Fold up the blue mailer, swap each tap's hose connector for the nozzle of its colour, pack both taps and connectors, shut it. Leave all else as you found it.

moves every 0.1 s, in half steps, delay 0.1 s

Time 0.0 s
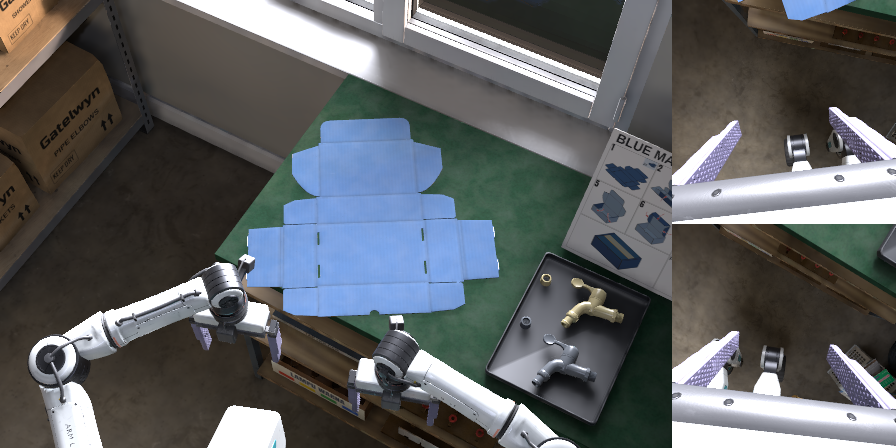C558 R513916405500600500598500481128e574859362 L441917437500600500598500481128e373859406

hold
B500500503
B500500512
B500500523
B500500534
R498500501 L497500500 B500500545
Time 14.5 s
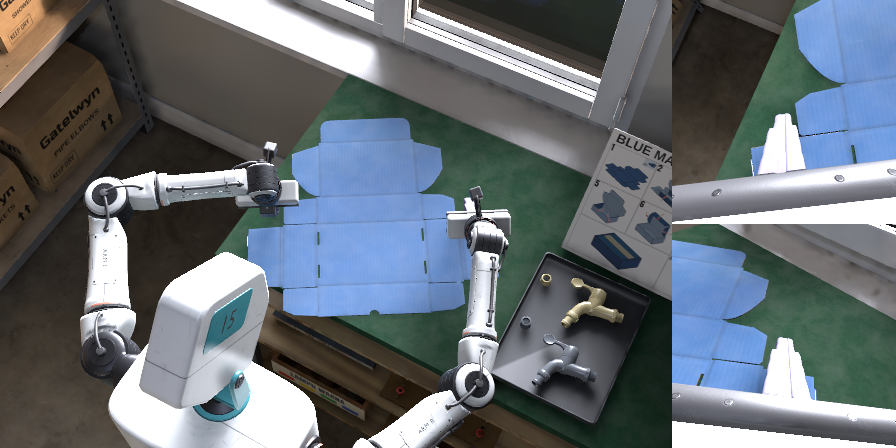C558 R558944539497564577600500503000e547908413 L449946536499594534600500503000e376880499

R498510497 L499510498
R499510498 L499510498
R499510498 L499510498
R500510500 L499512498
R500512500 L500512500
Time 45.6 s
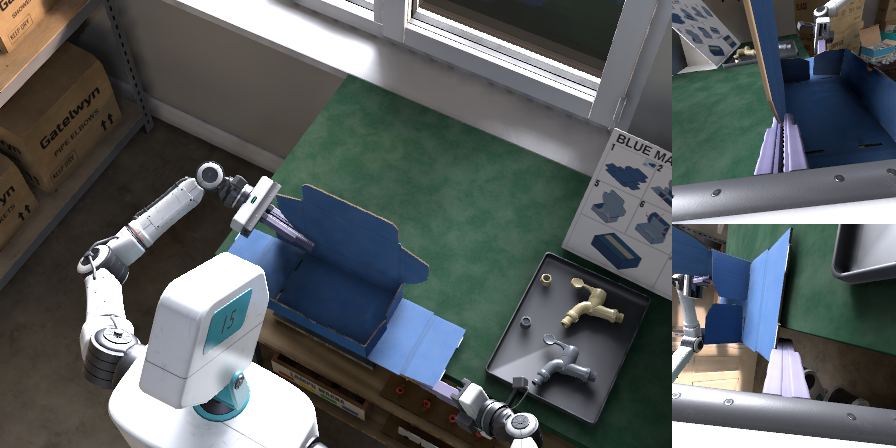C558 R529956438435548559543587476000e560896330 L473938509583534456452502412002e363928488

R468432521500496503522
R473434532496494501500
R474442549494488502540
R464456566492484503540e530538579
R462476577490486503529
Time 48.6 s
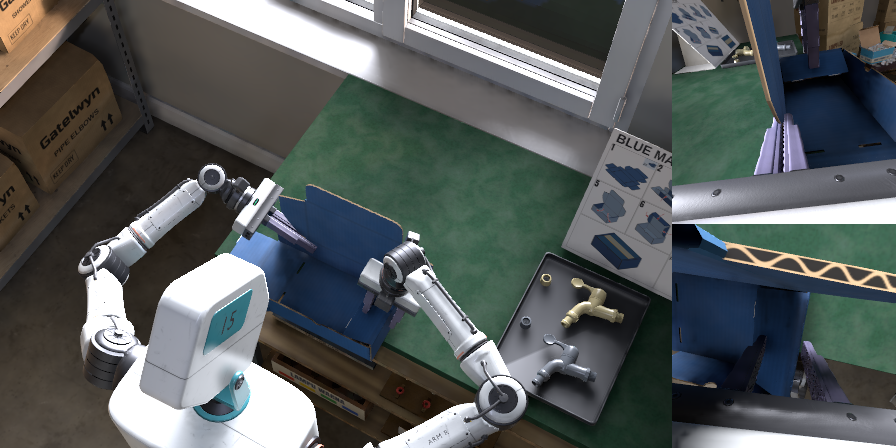C558 R508939466489599505587512452047e557883401 L474938507583534455452500412002e363928488

R506510498492500486496
R506510495495500489500
R506510495495500489497
R505508496495500494500
R504506499497500500497
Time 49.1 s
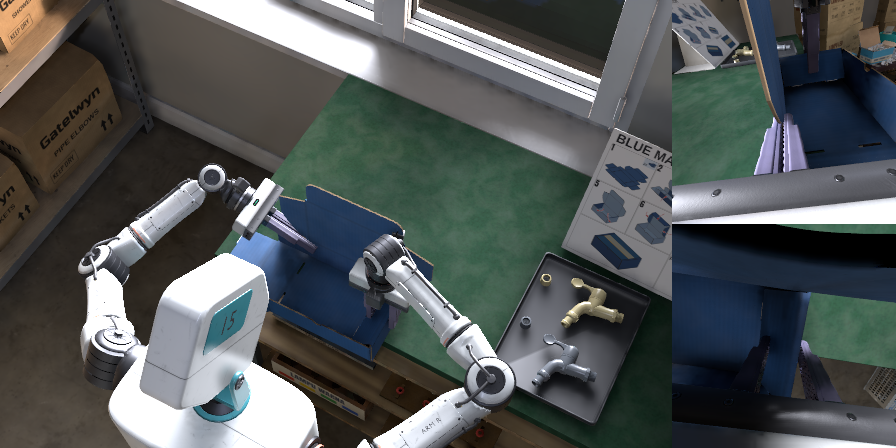C558 R509941465500600500588500452040e554881405 L474938507583534455452500412002e363928488

R504506499
R503504498500500500497
R503504498
R505504496500500500497
R505504496
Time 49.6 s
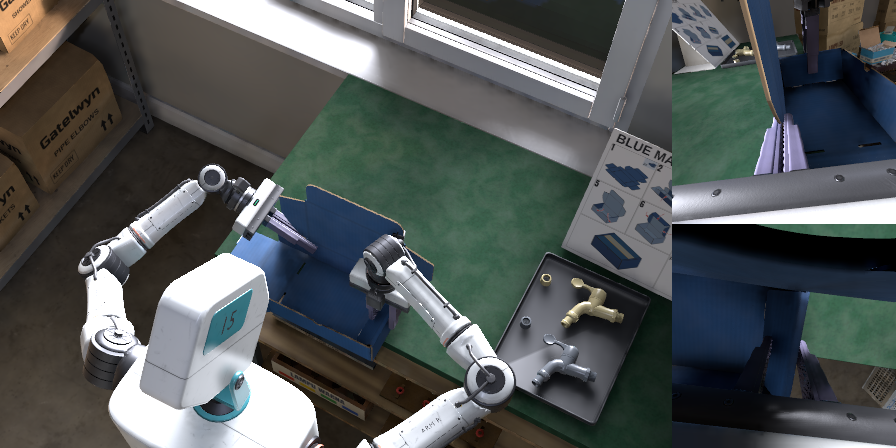C558 R510942465500600500588500452033e554882405 L474938507583534455452500412002e363928488

R503504498
hold
hold
R503504498
R503504498498500501497
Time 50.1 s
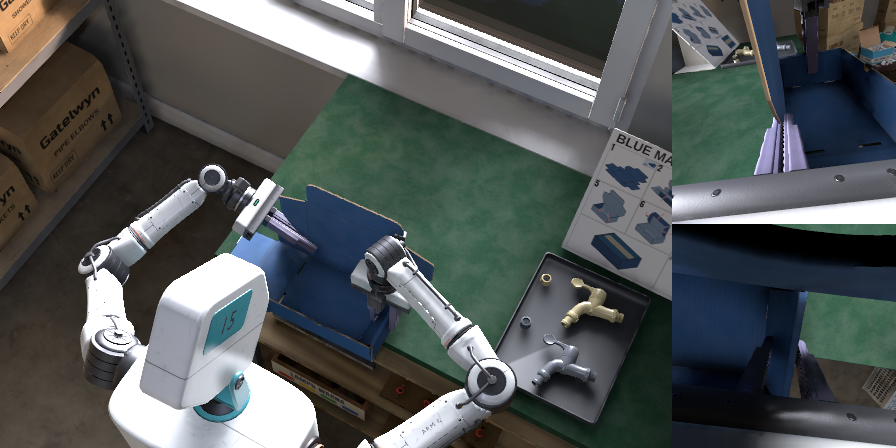C558 R510942465500600500588500452032e554882404 L474938507583534455452500412002e363928488

hold
hold
R502502499499500498496
hold
R503502498500500500497
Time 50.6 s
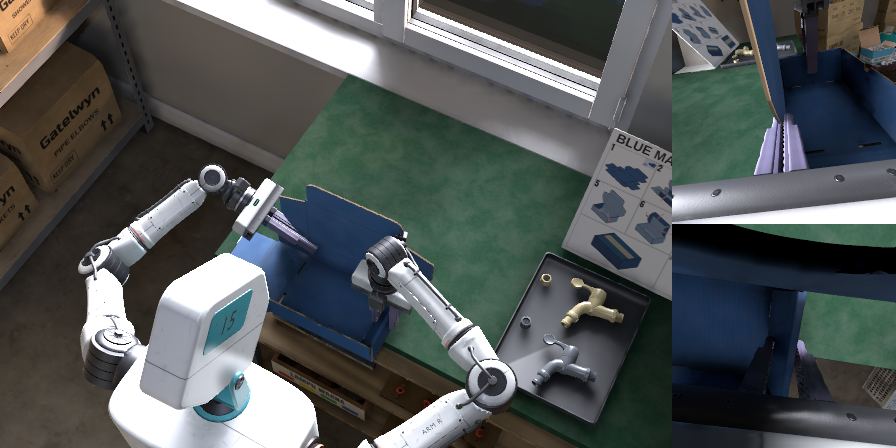C558 R511942465500600500588500452029e554882404 L475938507583534455452500412002e363929488

R506498498
R508496497500500500490e504490492
R509496496
R509498496499500498490
R506500498499500498490
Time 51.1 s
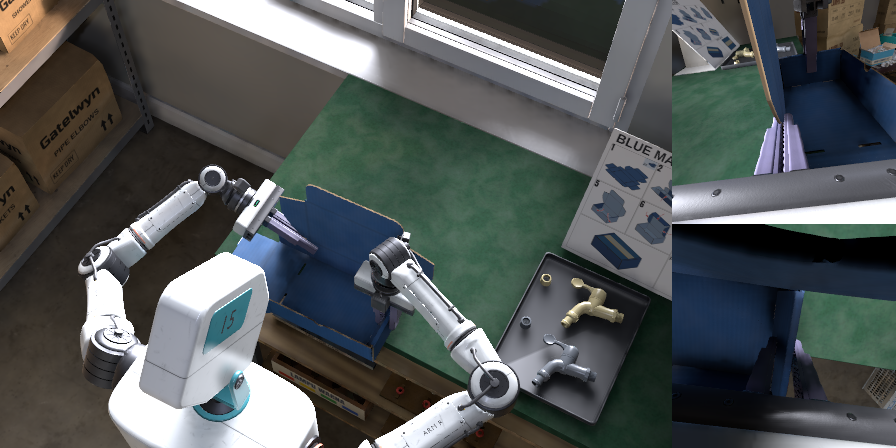C558 R512942464499600500588501452021e555881403 L475938506583533455452500412002e363928488

R502500499498500497490
R502500499498500497490
R502500499498500497490
hold
hold
L500500500500500500500
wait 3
L500500500500500500522
hold
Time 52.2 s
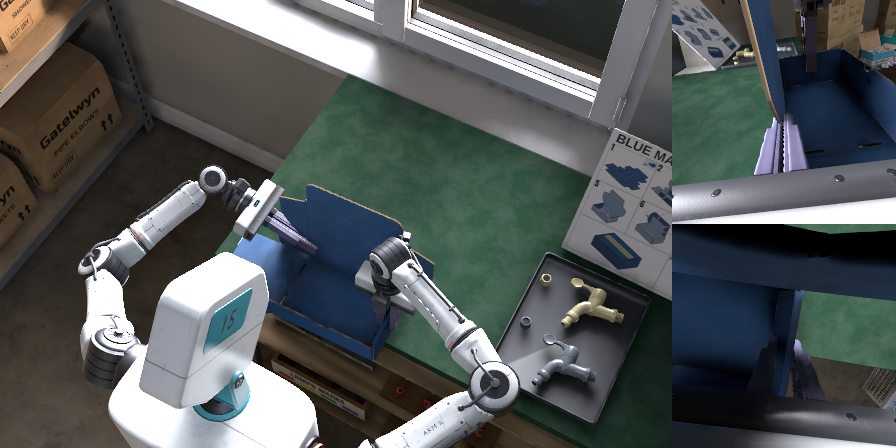C558 R512942464499600500588501453019e555881403 L475938506583533455453500412002e363929488

hold
hold
hold
hold
L494500505501500502500
L477498512
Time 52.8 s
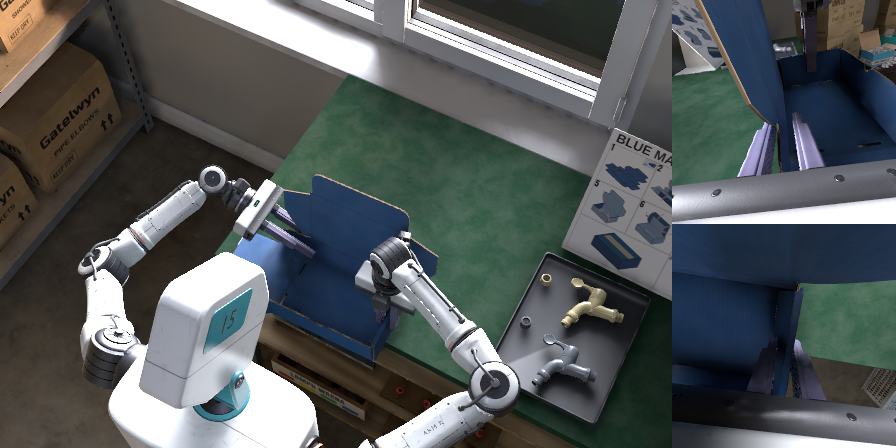C558 R512942464499600500588501453019e555881403 L475938506583533455453500412024e363929488

L458494520501500502500
L437488528
L424482535
L419480539
L428480540e477474502
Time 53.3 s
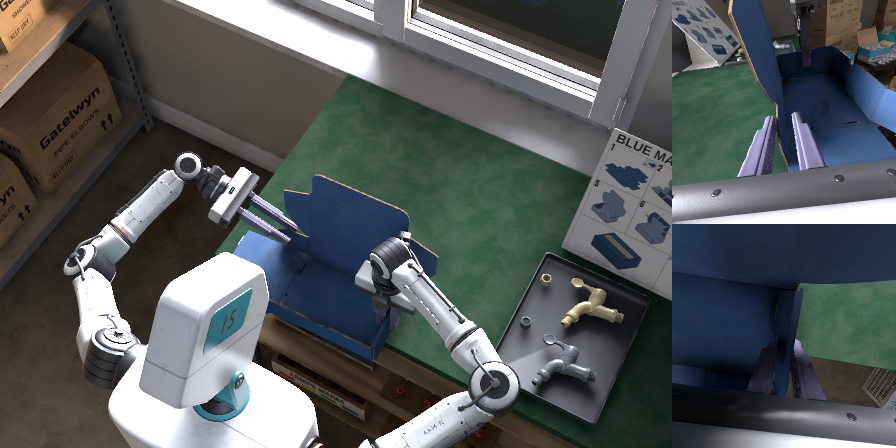C558 R512941464499600500588501453019e555881403 L459935514583534456453500412024e356925487

L447484536
L469492529498498504492
L493506527493488510500
L507516527491478514484
L513524525490474517500
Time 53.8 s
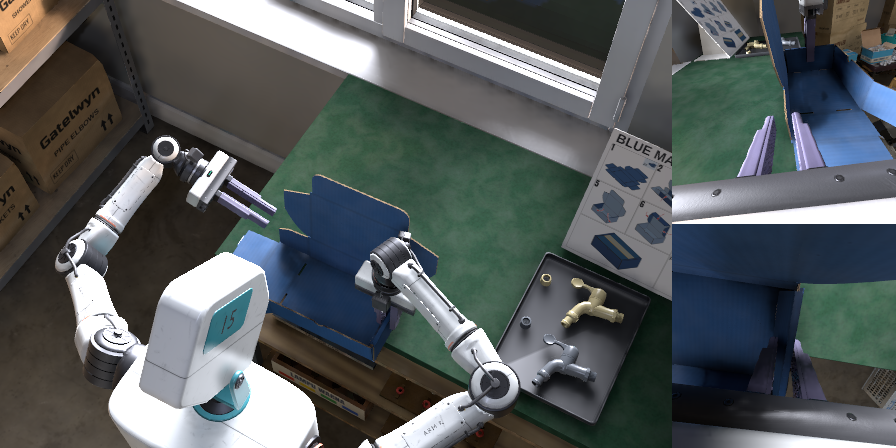C558 R512942464499600500588501453019e555881403 L449933523584537460459495409024e353921488

L515526524488474518476
L518526519488474518500
L526522508490474517500
L538520495493476517500
L547516483495476516500
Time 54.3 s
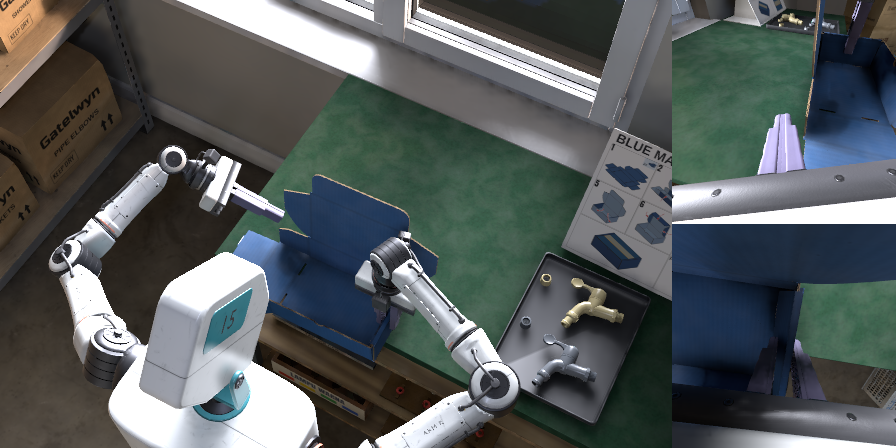C558 R512941464499600500588501453019e555881403 L455940527584548476484480403000e350920487

L547512473496476515500
L531510471494478512500
L500508473485482506500e473486490
L476506473476484500500
L466504470474484499500
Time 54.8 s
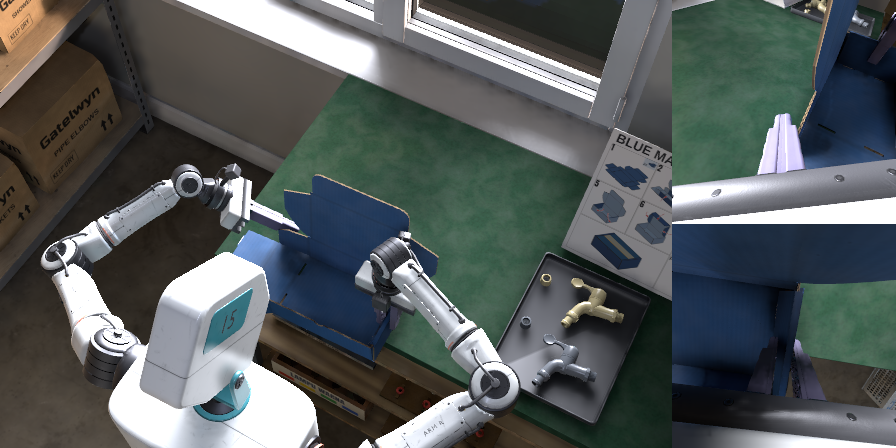C558 R512942464499600500588501453019e555881403 L462943520582556488506470405000e347917486

L471504467476486498500
L482506461474486499500
L490506458470484499500
L494504455470484499500
L499504454473486500500
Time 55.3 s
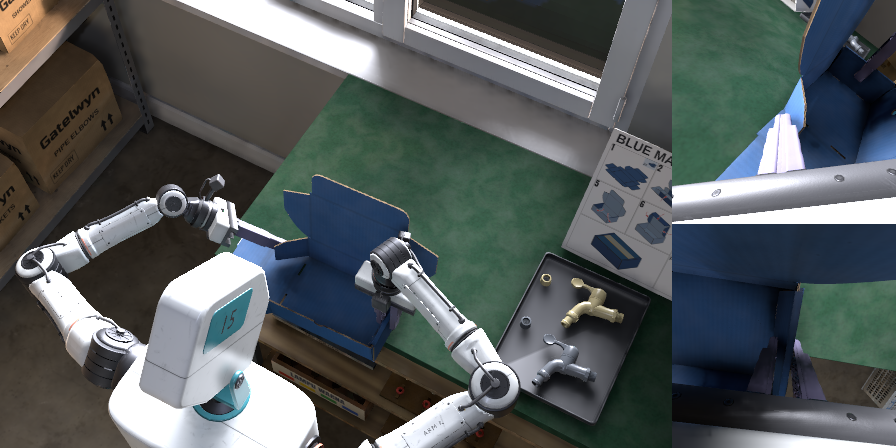C558 R512942464499600500588501453019e555881403 L456944508585551488521445420000e334913478

L509506454474486502500
L521504458475486503500
L530504463478488504500
L536502471478488504500
L536500479475488503500
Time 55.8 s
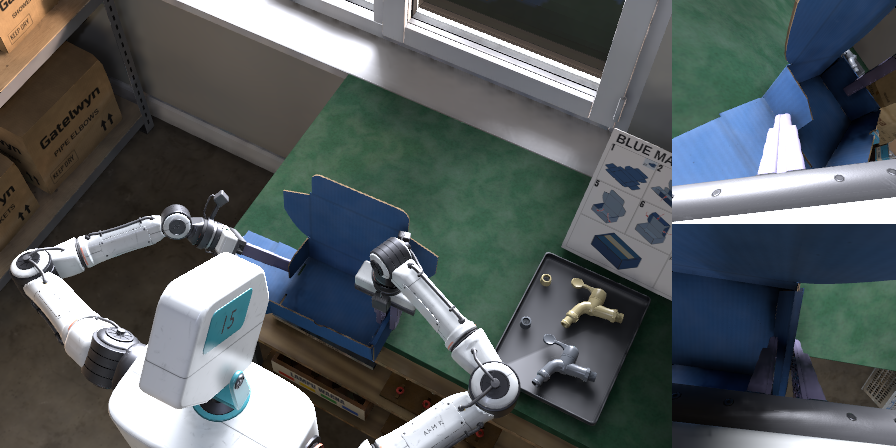C558 R512942464499600500588501453019e555881403 L462945498586550488533429438000e335914478

L537500486477488502500
L536500489478486504500
L534500493476486505500
L532500499477488502500
L529500506477488502500
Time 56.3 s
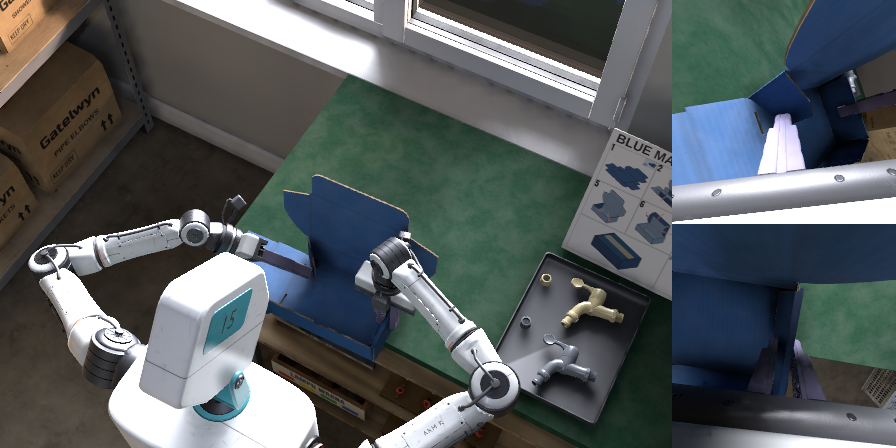C558 R512941464499600500588501453019e555881403 L471945495585550487541419458000e341917482

L527500510478486504500e526504516
L527500513482488503500e523500515
L523500515490494500500
L518500512
L509498506500500500500
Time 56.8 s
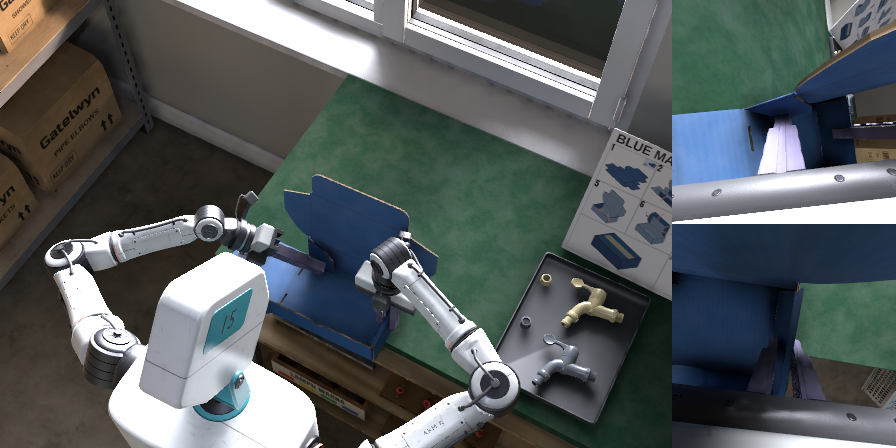C558 R512941464499600500588501453019e555881403 L478945498586550487546415475000e348918486

hold
hold
L465492493498502501500
L432480488496506501500
L436460500496508501500
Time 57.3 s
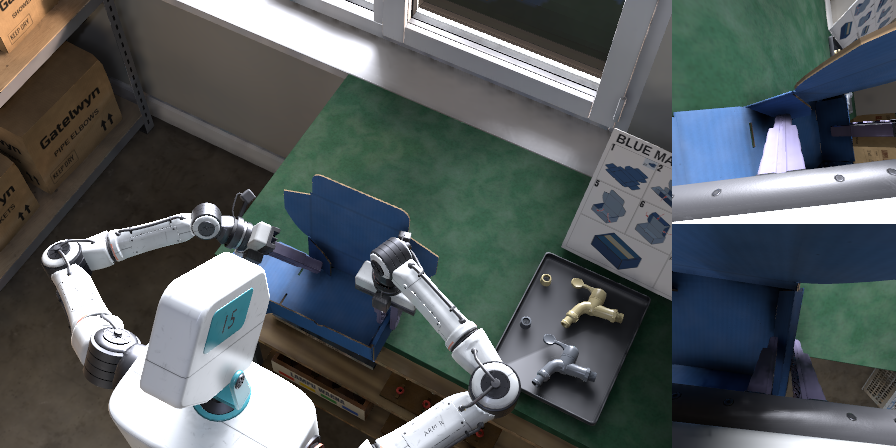C558 R512941464499600500588501453019e555881403 L471943497585550485546415475000e343916484

L457442512494510502500
L464428499491514501500
L462426475491516501500
L457454457492514503500
L453486448494512502500
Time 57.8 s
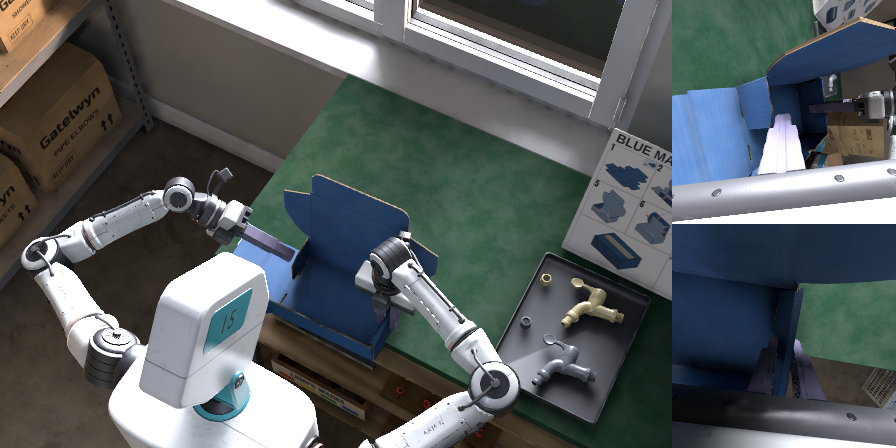C558 R512942464499600500588501453019e555881403 L459927493581551472545414476000e338909482

L448498439496510501500
L444500432494510502500
L442500431494510502500
L445502434494510502500
L449508436497508502500
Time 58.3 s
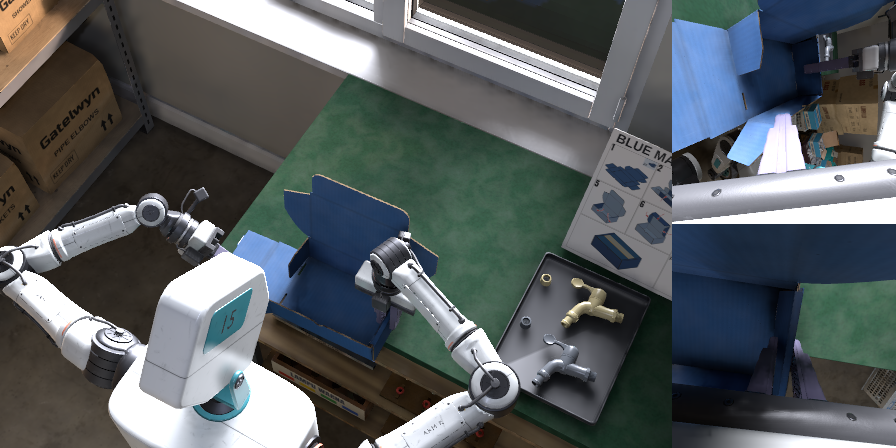C558 R512942464499600500588501453019e555881403 L444926475578550462544413476000e323898470

L451516439498506504500
L456526450
L464538464498504501500
L477560482498504501500
L491576504
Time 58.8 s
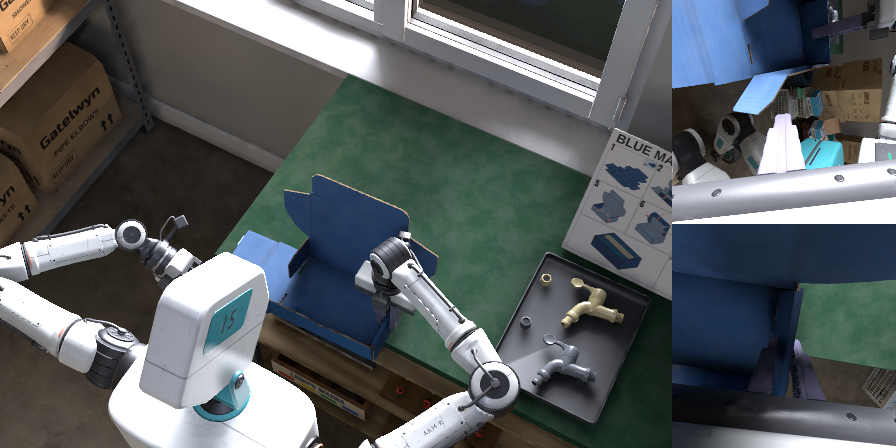C558 R512941464499600500588501453019e555881403 L434936463576551459545414475000e317884459

L509558543
L524530574
L526516584
L527510579
L546508568e550562548
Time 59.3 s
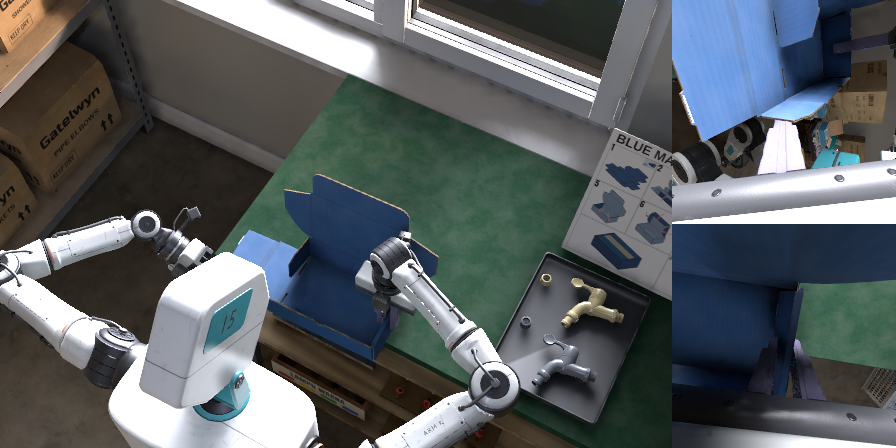C558 R512941464499600500588501452019e555881403 L438945479575551458545414476000e322899468

L567508552501498502500e560554553
R502502499499500498500 L578504525e560546545
L578500498
L570500474
L557500459
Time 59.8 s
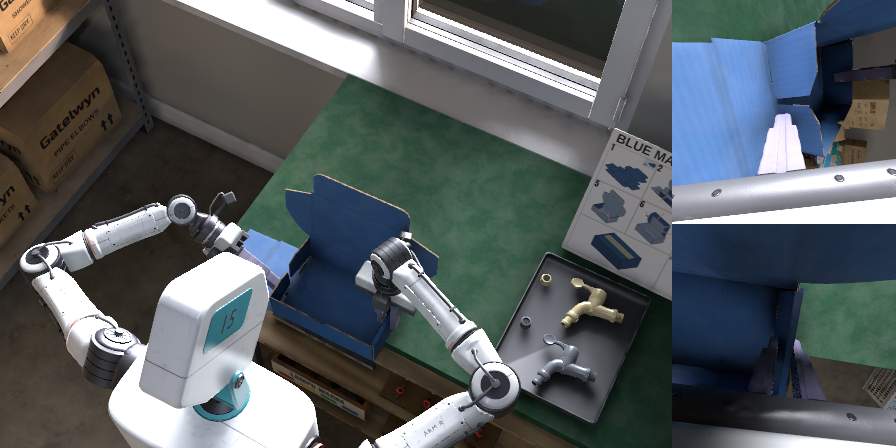C558 R512942464499600500588501452018e556881402 L457946486575552458545414475000e338913481

L538500450
L523498446
L509498454
L502500469
L498502484
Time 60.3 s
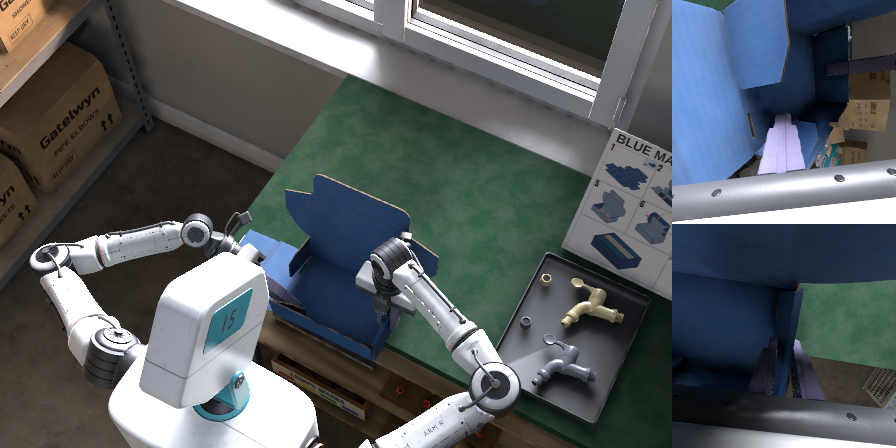C558 R512942464499600500588501452018e556881402 L465946474575552459545414475000e341916483

L498500494
hold
hold
L490492534501500502500
L478480562502500503500
L466458552
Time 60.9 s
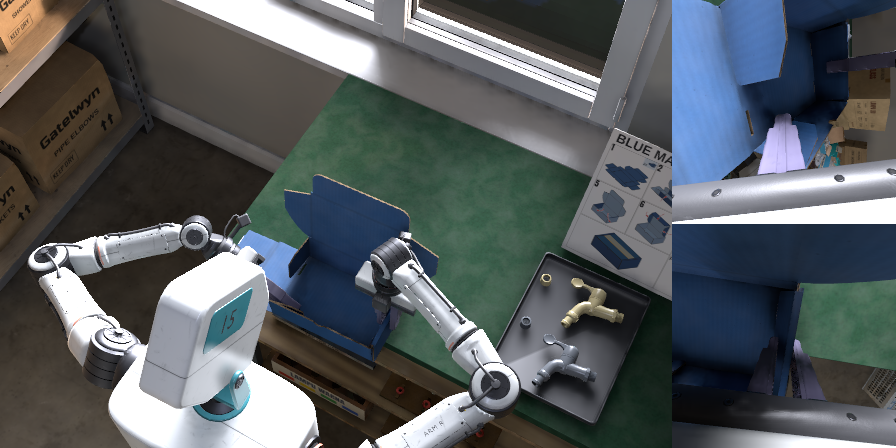C558 R512942464499600500588501453018e556881402 L464945475575552460546415475000e341915483

L463442527
L487448507501500502500
L520464490501500504500
L548474480502502506500e543496533
L564480476504500505500e563500539
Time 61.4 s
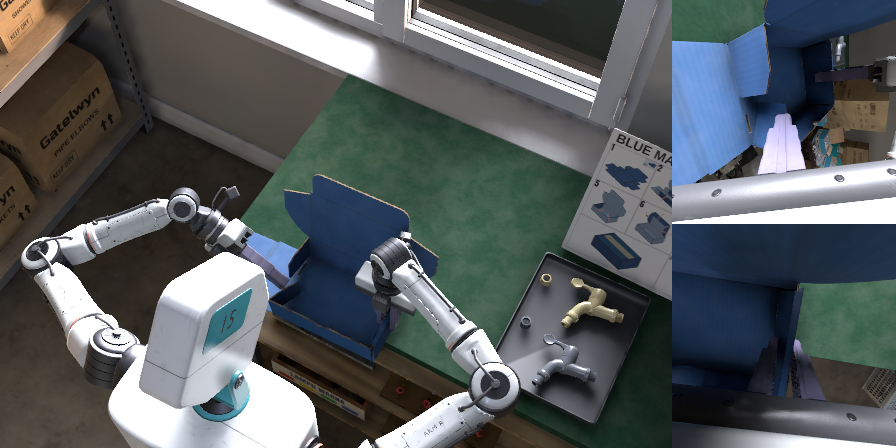C558 R512942464499600500588501453018e556881402 L460933482574554460548416474000e340911484

L573486475504500505500
L577494474504500505500
L582502480505500506500
L583510482504498509500
L582516483504498509500
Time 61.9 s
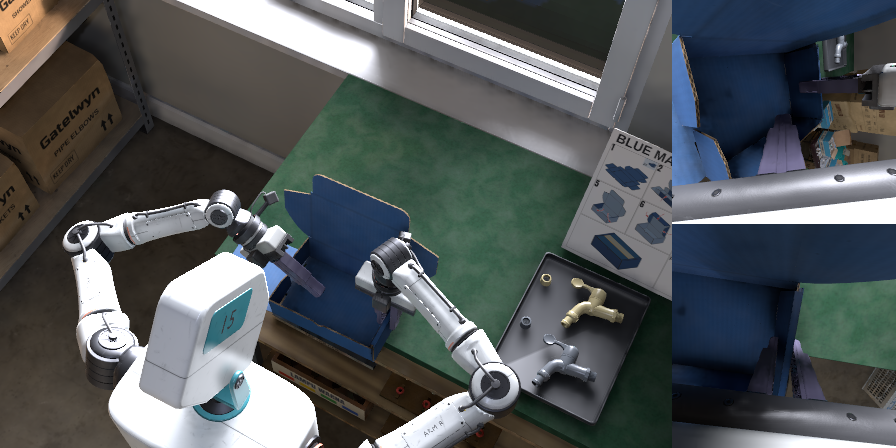C558 R512942464499600500588501453018e556881402 L480930475570560461553420471000e361912494

L579524483506500508500
L569538480502500503500e566506506
R500500500498500497510 L560550477500498497500
R500498500498502497503 L548554475498498494500
R500498500500502500505 L538550477
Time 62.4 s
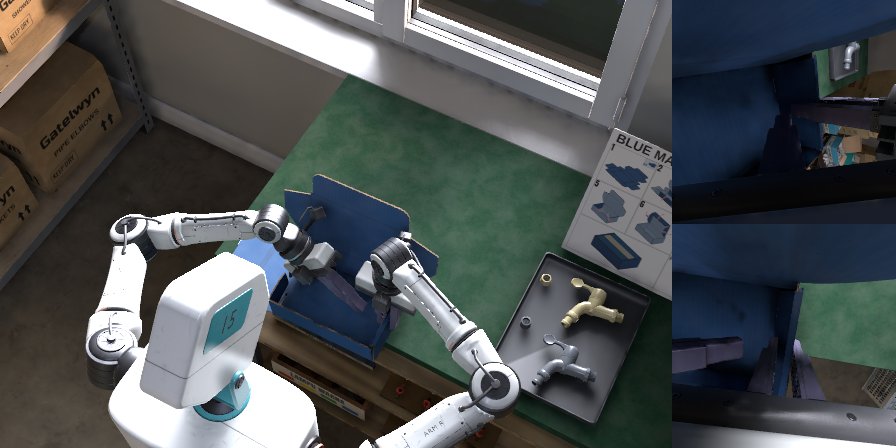C558 R512941464499600500588501453018e555881403 L502940468567564463557424469000e384915497

R498498501505500511500 L525532484499500496500
R497498502511500522507 L517514490
R497496502514500527500 L513508493
R498496501515500528500 L508506494499500498500
R498496501517500530500 L508504494
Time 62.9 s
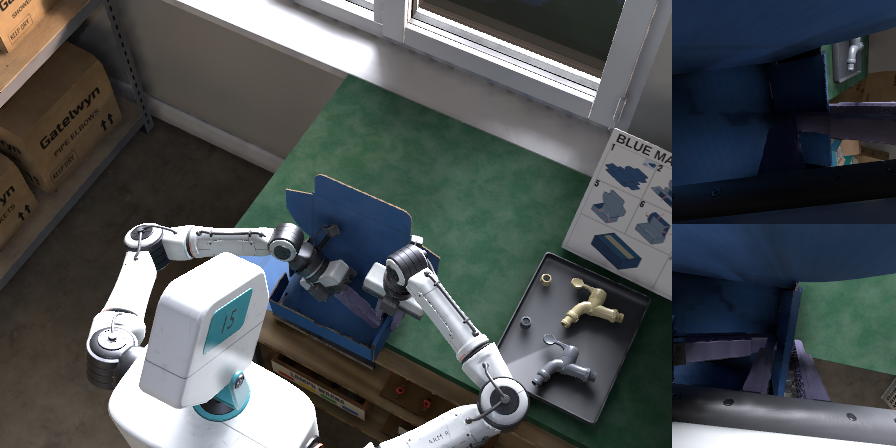C558 R512941464485599508587517453025e560885395 L508947465569563463555422470000e388918496

R498496501517500530505 L510504493
R496496501517500530500 L511504492
R496496501516500533500 L510502493499500498500
R496496501517500534500 L514502492
R494496502517498534504 L516500491
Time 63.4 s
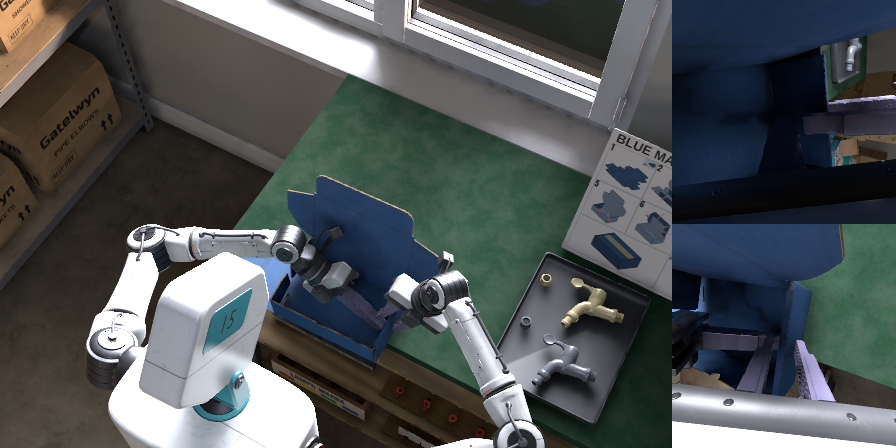C558 R512939464456586524576550458031e566895376 L509947464570561462554421471000e389920496

R492494503517498534500 L516498491
R494496502517500534500e503520456 L513496491499500498500
R493496500517500534500 L513496491
R491494501519500533505 L513494491
R488492504519500533500 L513494491
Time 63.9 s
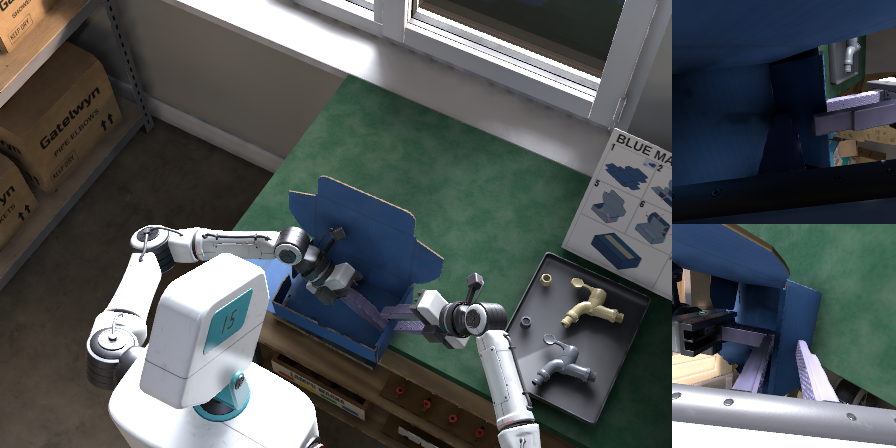C558 R513938463435567535559574468037e567900366 L511947463569561462554421471000e391919496

R488496504516498533500 L511494492498500497500
R486506505511498522500 L508498494
R485518506 L504500495
R480528507 L504502495
R479536508500500503496 L505506494
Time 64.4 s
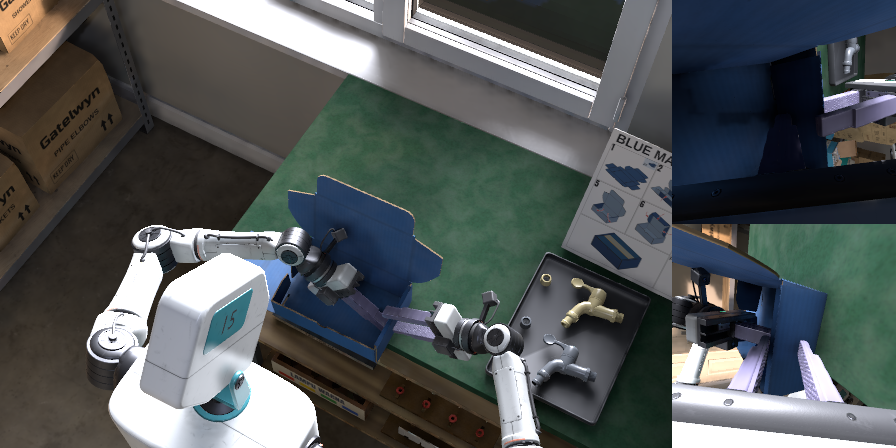C558 R513938464423548542543587477043e566906360 L512946463570561463554421471000e391920495

R477542506 L507508493
R477544506 L507508493
R477546506
R477546506497498502500
L507506493
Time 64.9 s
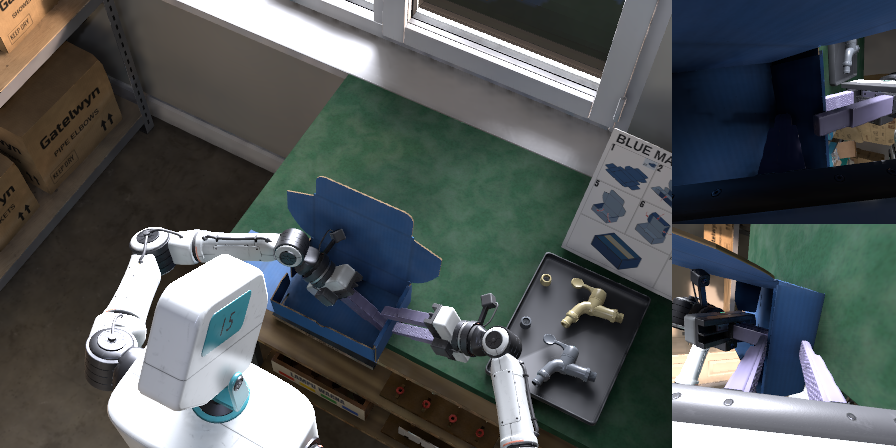C558 R513940464423547543542588478047e566907361 L511947463570560463553420471000e391920495

hold
hold
hold
hold
hold
hold
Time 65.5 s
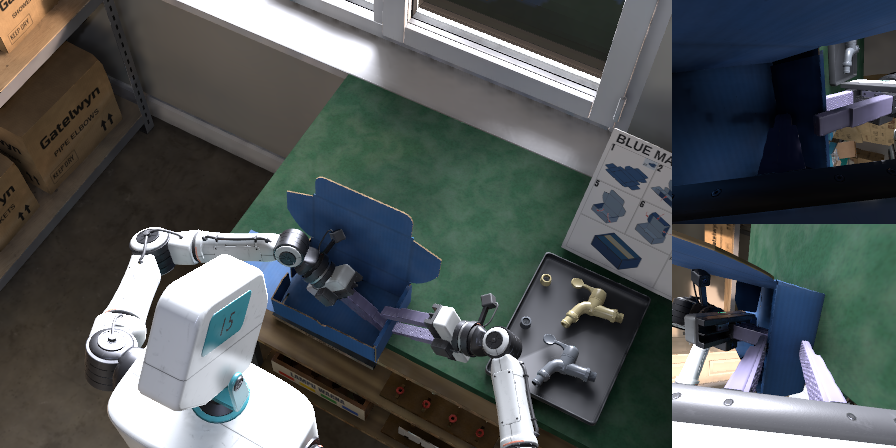C558 R513940464423547543542588478047e566907361 L511947463571560463553420471000e390921495

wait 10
R484508502494498499506 L480496507501502504500
R490480500493498493500 L457484519502502506500
R494478499487500482500 L453470527504500505500
R497488500485500472497 L464464521504502505500e474470509
R498504501481500467500 L472464515502502506500e484466509
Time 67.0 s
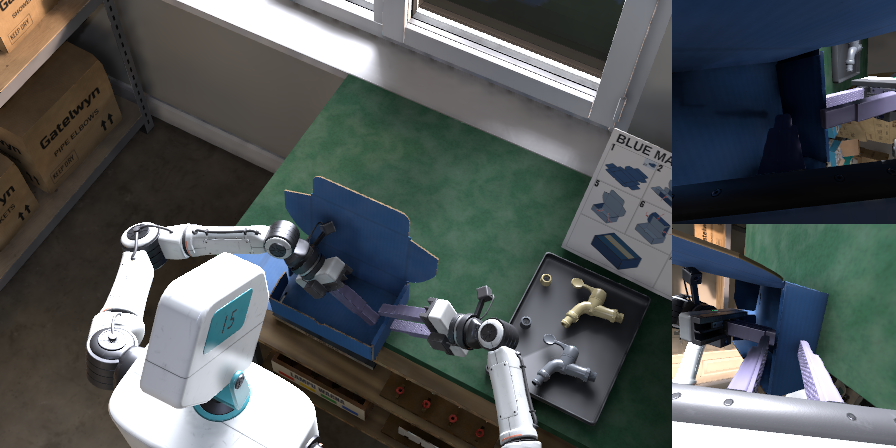C558 R511936464428557539550582472043e566902364 L503943467568563464556423470000e384916497

R495508504481500467495 L475464516501500504500
R497508502481500467500 L475468513501500504500
R498508501484500467496 L475474513502500503500
R497510500483500470500 L472480513500500500500
R500510500485500472496e494468549 L471484511498500497500
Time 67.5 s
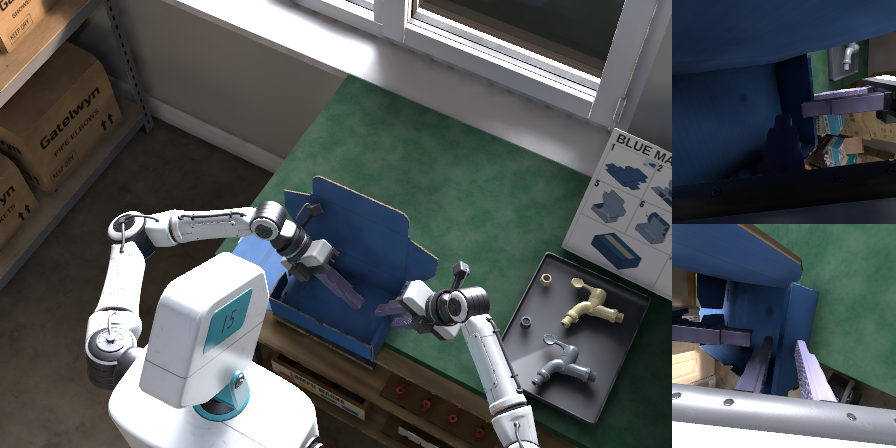C558 R511938465450582527572557460034e566895377 L496934471566566465558425468000e379910498

R503512500485500472500 L470486509498500497500
R503514498485500472496 L468486511498500497500
R503516498485498472500 L467488512496502495500
R503516498485498472496 L465490510496502495500
R505516496486500473500 L464490509496500495500
